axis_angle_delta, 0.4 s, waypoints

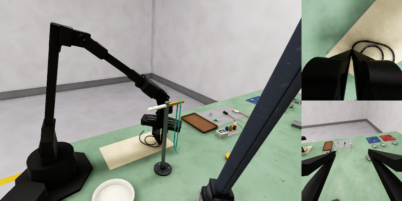R 266 -486 320, 78 48 -40, 52 -85 -1, 66. L 266 159 15, 9 -1 -100, 18 98 1, 1. Camera -309 131 439, 91 11 -39, 13 -99 2

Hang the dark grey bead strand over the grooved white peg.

right position: 0.0 0.0 0.0; rotation: 0.57 -0.31 -0.76 0.1
left position: 2.7 1.8 15.0; rotation: -0.31 -0.17 -0.93 24.3; gripper: 0.0
